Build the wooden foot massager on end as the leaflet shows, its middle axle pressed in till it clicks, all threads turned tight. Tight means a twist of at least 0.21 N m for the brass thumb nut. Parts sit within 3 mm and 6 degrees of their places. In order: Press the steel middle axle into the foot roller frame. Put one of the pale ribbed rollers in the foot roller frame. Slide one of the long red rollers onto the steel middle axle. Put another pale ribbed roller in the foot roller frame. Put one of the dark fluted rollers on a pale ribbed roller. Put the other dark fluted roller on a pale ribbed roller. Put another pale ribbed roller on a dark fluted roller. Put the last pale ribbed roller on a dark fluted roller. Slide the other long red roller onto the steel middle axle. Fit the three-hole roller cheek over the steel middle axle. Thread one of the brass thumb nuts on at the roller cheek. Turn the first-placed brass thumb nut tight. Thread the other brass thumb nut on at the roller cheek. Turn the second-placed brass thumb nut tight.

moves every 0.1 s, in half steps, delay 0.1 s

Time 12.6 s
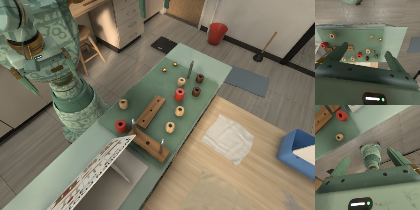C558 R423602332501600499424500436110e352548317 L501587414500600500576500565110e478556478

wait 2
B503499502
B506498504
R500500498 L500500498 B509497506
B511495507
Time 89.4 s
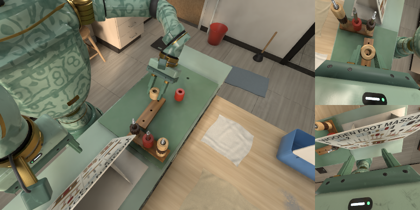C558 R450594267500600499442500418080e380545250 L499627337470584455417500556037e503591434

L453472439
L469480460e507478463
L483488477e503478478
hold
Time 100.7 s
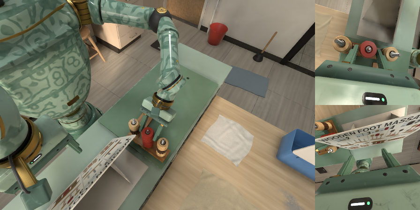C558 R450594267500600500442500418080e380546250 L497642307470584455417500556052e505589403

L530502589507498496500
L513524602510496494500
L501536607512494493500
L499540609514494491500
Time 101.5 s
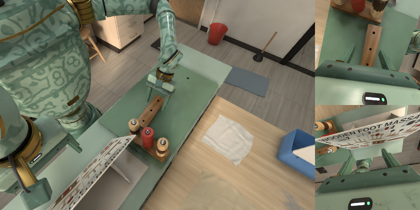C558 R450594267500600500442500418080e380546250 L503649343479591464414501552070e503588435

L499510522
L498504508502500499500
hold
hold
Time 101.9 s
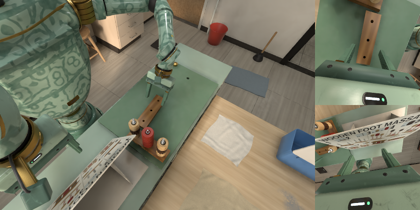C558 R450594267500600500442500418080e380546250 L502652352481593467414500551070e501588439

L497510497
L496524493
L493546486
L491558479
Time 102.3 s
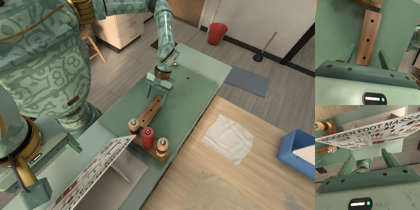C558 R450594267500600499442500418080e380546250 L502655351481593468414500551070e501589438

L490552483
L493536488
L495518495
hold
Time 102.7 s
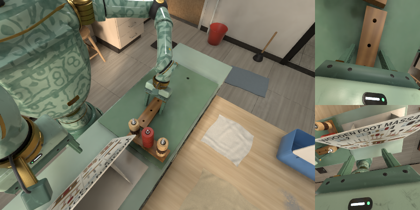C558 R450594267500600499442500418080e380546250 L500665348481593468414500551070e502594434

hold
hold
L498500501500500500460
L498500501500500500460
L498500500500500500460
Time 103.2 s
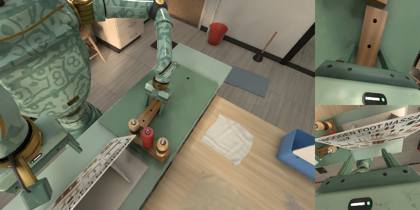C558 R450594267500600499442500418080e380546250 L500666348481593468414500551068e502594434

L500502500500500502490
L500494500500500500490
L500482502500500500490
L498466500500510500500
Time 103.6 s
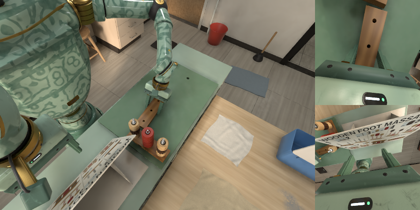C558 R450594267500600499442500418080e380546250 L500666348481593468414500551053e502594434

L498454500500524500500
L496456499500546500500
L497466497500570500500
L499474498500590500500
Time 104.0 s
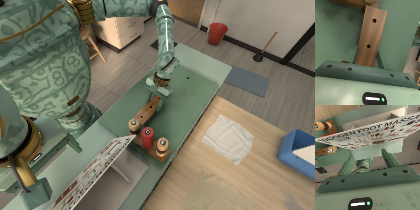C558 R450594267500600499442500418080e380546250 L500658347476593472424500565053e503591433

L499474498500602500500
L497472497500606500500
L497472497500606500500
L499474498500606500500
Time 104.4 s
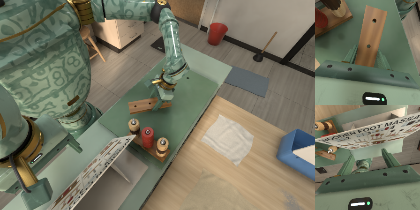C558 R450594267500600499442500418080e380546250 L500653347464593490474500597053e505590420

L500474498500608500500
L500474498500608498500
L500474498500606498500
L502474499500606498500
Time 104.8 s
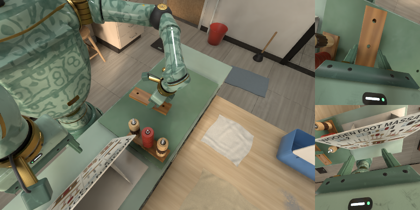C558 R450594267500600499442500418080e380546250 L500647346469593521557500582053e505588405

L503474497500608500500
L503474497500608500500
L503474497500606498500e496484483
L503474495500604498500e498476493
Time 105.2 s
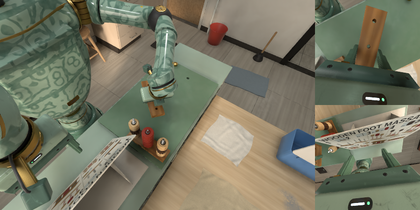C558 R450594267500600499442500418080e380546250 L500642346492593537598501519053e504586397

L503474495500604498500e500476502
L501474494500606500500e503492513
L502474492500606500500e506500526
L502474492500606500500
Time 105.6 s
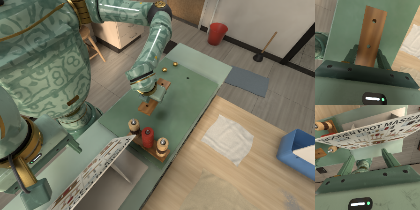C558 R450594267500600500442500418080e380545250 L501637345518593533589500454053e504582397

L502474492500604500500
L500474490500604500500e504540542
L498472483500606500500
L498472475500604500500
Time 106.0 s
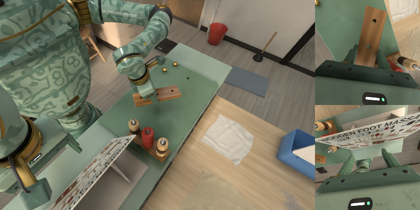C558 R450594267500600500442500418080e380546250 L502631342536593508522500403053e505588405

L497472468499596498500
L497476468499578498500
L498482475499554498500
L497490485500532500500
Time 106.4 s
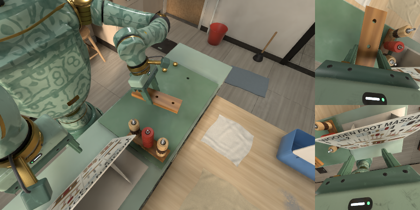C558 R450594267500600500442500418080e380546250 L501626337534593485461500408053e504599409

hold
L498498500
hold
hold
L495498488
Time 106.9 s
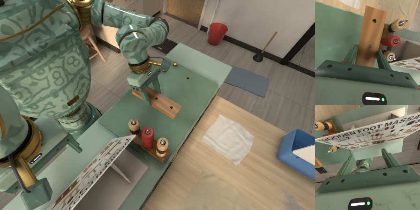C558 R450594267500600499442500418080e380545250 L501625334531593479444500417053e504602409

L492498471e495506468
L487500450
L482500436
L483500444
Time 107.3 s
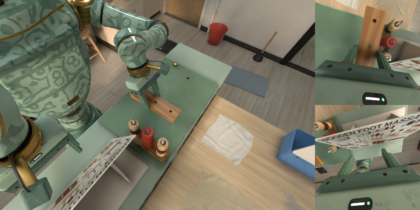C558 R450594267500600499442500418080e380545250 L500625329530593479444500417053e503603402

L487498462
L494498482
L497498495
hold
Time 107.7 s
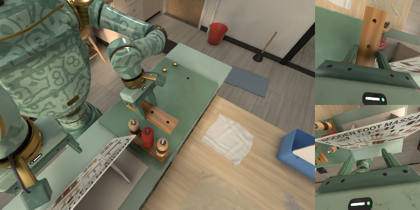C558 R450594267500600499442500418080e380545250 L497625320531593480444500417053e501602394

hold
L496498491
L493498478
L488498458
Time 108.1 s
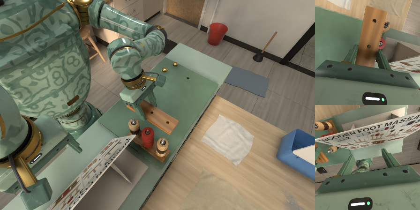C558 R450594267500600499442500418080e380545250 L497625319531593479444500417053e501602393

L484498447e482506448
L485502453
L489508469
L495512485
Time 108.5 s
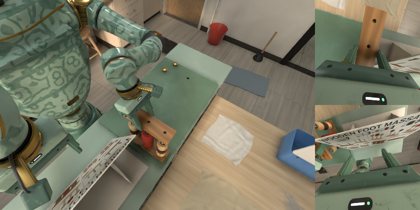C558 R450594267500600499442500418080e380546250 L494625310531593480444500417053e498603384

L497516495
L500516502
L500512502
L500506502
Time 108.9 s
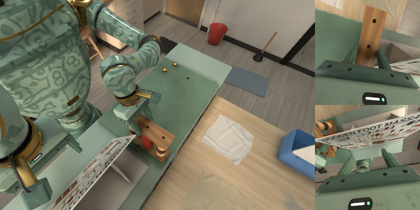C558 R450594267500600499442500418080e380545250 L494629308531593479444500417053e496606382

hold
hold
hold
L500508500
L500516500
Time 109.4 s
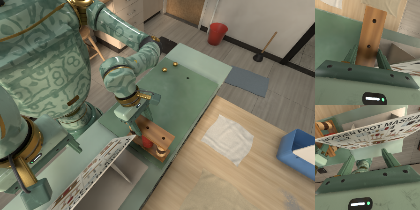C558 R450594267500600499442500418080e380545250 L494630308531593479444500417053e496606382

L498520500
L498518501
hold
L500502502
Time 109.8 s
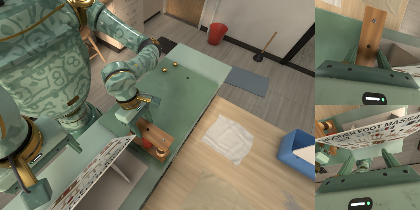C558 R450594267500600500442500418080e380545250 L494633307531593479444500417053e495610383

hold
hold
L500500500500500500514
hold
hold
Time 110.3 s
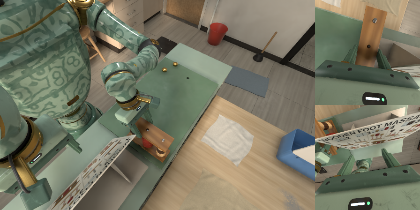C558 R450594267500600499442500418080e380545250 L494634308531593479444500417067e495610383

hold
L497492503
L493482504
L489466510
